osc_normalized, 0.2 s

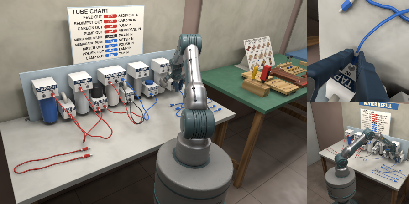R 695 -272 47, 23 -26 -94, -25 91 -32, 12. Base. Camera -648 506 796, 80 -35 -49, -37 -93 6

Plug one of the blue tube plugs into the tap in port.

[0.035, 0.010, 0.001, 0.000, 0.000, 0.000, 0.82, 0.000, 0.000, 0.000]
